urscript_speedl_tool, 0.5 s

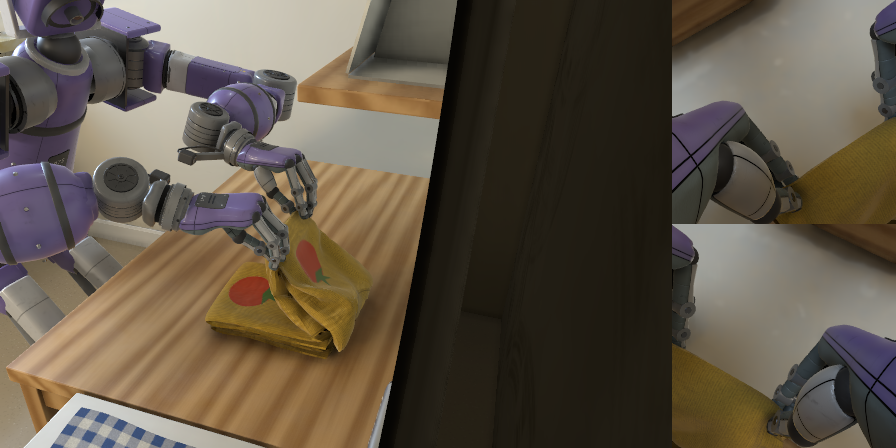R -75 426 674, 55 83 8, 83 -55 -8, 0, tips 16 39 125, 22 54 127, 7 53 127, -13 47 122. L -46 426 800, 47 83 -31, -78 55 29, 1, tips 16 -38 125, 22 -54 127, 5 -54 128, -13 -47 121. Base. Camera 592, 2 49 87, 100 -3 0

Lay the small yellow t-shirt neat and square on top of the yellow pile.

speedl(in_tool([0.005, -0.058, 0.008, -0.06, -0.01, -0.01]), a=5) # right
rq_move(255) # right
set_thumb([0.000, 0.000, 0.000]) # right
set_index([0.000, 0.000, 0.000]) # right
set_middle([0.000, 0.000, 0.000]) # right
set_ring([0.000, 0.000, 0.000]) # right
speedl(in_tool([0.004, 0.060, 0.008, 0.05, 0.00, 0.01]), a=5) # left
rq_move(255) # left
set_thumb([0.000, 0.000, 0.000]) # left
set_index([0.000, 0.000, 0.000]) # left
set_middle([0.000, 0.000, 0.000]) # left
set_ring([0.000, 0.000, 0.000]) # left
set_base([0.000, 0.000, 0.000])
